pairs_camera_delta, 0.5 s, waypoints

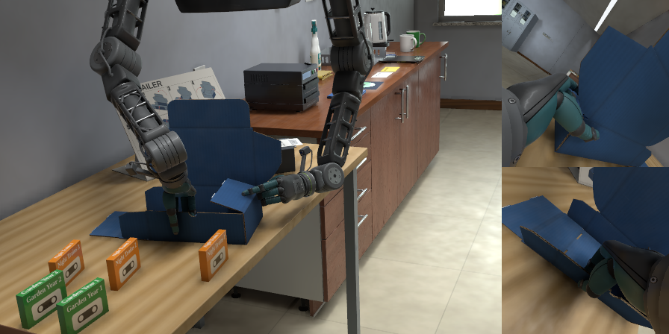R -172 143 1560, 4 99 16, 16 -16 97, 0, tips 16 34 122, 20 46 124, 4 45 122, -11 45 120. L -5 62 1613, -97 23 6, 5 -4 100, 50, tips 15 -2 124, 18 -91 126, 6 -43 73, -10 -40 66. Base. Camera 644, -7 -95 -31

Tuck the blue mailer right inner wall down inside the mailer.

R: position x=+1 y=+5 z=+4 rotation rx=+0.0 ry=-0.1 rz=-0.1 thumb thumb_x=+3 thumb_y=+31 thumb_z=-15 index index_x=-2 index_y=-21 index_z=-11 middle middle_x=+1 middle_y=-6 middle_z=-3 ring ring_x=+0 ring_y=+1 ring_z=+0 | L: position x=+3 y=+8 z=+4 rotation rx=+3.8 ry=-0.1 rz=+0.2 grip=-4 thumb thumb_x=+0 thumb_y=-3 thumb_z=+0 index index_x=-4 index_y=+0 index_z=-1 middle middle_x=+0 middle_y=+0 middle_z=+1 ring ring_x=+0 ring_y=+0 ring_z=+0 | base forward=+0 left=+0 turn_left=+0.0
